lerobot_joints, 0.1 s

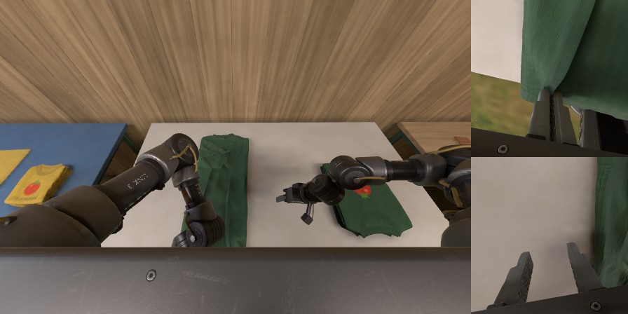R joints 66 51 -107 131 -44 -36 -30, 350 -203 111, 17 34 -92, -4 94 34, 43. L joints 65 -10 -144 128 -77 -36 52, 176 188 32, 0 27 -96, -10 -96 -27, 3. Torso joints 865. Base. Head 0 55. Camera 122 -1 750, 57 0 -82, 0 -100 0
{"right_j1.pos": 66.3, "right_j2.pos": 51.1, "right_j3.pos": -106.5, "right_j4.pos": 131.0, "right_j5.pos": -44.3, "right_j6.pos": -36.0, "right_j7.pos": -29.8, "right_grip.pos": 39, "left_j1.pos": 65.2, "left_j2.pos": -10.4, "left_j3.pos": -144.0, "left_j4.pos": 128.1, "left_j5.pos": -76.7, "left_j6.pos": -36.1, "left_j7.pos": 51.6, "left_grip.pos": 2, "t1.pos": 865.4, "forward.pos": 0.0, "left.pos": 0.0, "turn_left.pos": 0.0, "pan.pos": 0.0, "tilt.pos": 55.1}

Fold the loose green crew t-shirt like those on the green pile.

{"right_j1.pos": 66.3, "right_j2.pos": 51.1, "right_j3.pos": -106.5, "right_j4.pos": 131.0, "right_j5.pos": -44.3, "right_j6.pos": -36.0, "right_j7.pos": -29.8, "right_grip.pos": 39, "left_j1.pos": 64.7, "left_j2.pos": -10.7, "left_j3.pos": -144.0, "left_j4.pos": 127.0, "left_j5.pos": -76.7, "left_j6.pos": -35.6, "left_j7.pos": 50.9, "left_grip.pos": 3, "t1.pos": 865.4, "forward.pos": -0.1, "left.pos": 0.0, "turn_left.pos": 0.0, "pan.pos": 0.0, "tilt.pos": 55.1}
